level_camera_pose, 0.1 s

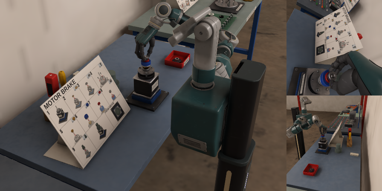R -1 806 1471, -1 100 0, -82 -1 -58, 16, tips 9 31 124, 24 61 126, 6 62 125, -10 41 56, -22 41 51. Base. Camera 1803, -1 57 82, 100 2 0
R500701618499600500418499442016t500500500i500500500m500500500r500500500l500500500 B500500500

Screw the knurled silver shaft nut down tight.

R500701618499600500410499456000t513534485i496482493m499484492r499502500
